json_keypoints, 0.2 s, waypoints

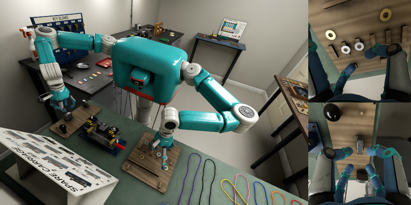R 432 -257 106, 0 0 -100, -69 -72 0, 38, tips 0 -25 123, 26 0 123, 0 26 123, -25 0 123. L 370 282 67, 1 0 -100, 50 -86 1, 27, tips 0 20 111, 96 0 109, 0 -20 111, -94 0 110. Base. Camera 750 343 661, -73 -26 -64, -43 89 14
{"right": {"points": [432.6, -257.3, 225.8, 451.8, -236.1, 105.8, 412.1, -277.7, 105.8], "thumb": [0.0, -25.4, 123.0], "index": [25.5, 0.0, 122.9], "middle": [0.0, 25.5, 123.1], "ring": [-25.3, 0.0, 122.9]}, "left": {"points": [368.9, 282.1, 187.1, 381.4, 261.5, 67.2, 357.8, 302.0, 66.9], "thumb": [0.0, 20.4, 111.1], "index": [95.9, 0.0, 108.6], "middle": [0.0, -19.9, 111.4], "ring": [-94.4, 0.0, 110.2]}, "base": [0.0, 0.0, 0.000]}

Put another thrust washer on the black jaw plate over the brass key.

{"right": {"points": [432.9, -257.6, 225.7, 452.3, -236.1, 105.7, 412.2, -278.2, 105.8], "thumb": [0.0, -25.9, 123.6], "index": [25.9, 0.0, 123.0], "middle": [0.0, 25.9, 123.2], "ring": [-25.7, 0.0, 123.0]}, "left": {"points": [368.7, 284.1, 181.3, 381.0, 264.1, 61.3, 357.3, 304.5, 61.3], "thumb": [0.0, 20.3, 111.1], "index": [95.7, 0.0, 108.9], "middle": [0.0, -20.0, 111.4], "ring": [-96.0, 0.0, 109.4]}}
